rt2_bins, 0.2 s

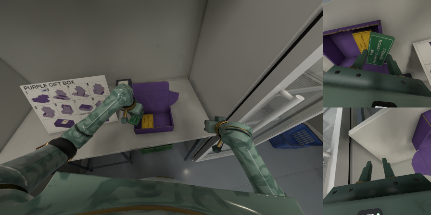R 409 -217 1011, 67 1 -75, 0 100 1, 30. L 446 185 976, 20 -4 -98, 22 98 0, 55. Base. Head 5 52. Camera 106 7 1493, 62 6 -78, 9 -100 0

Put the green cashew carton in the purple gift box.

0 128 128 128 128 128 128 185 136 85 128 129 128 158 133 128 128 128 128 128
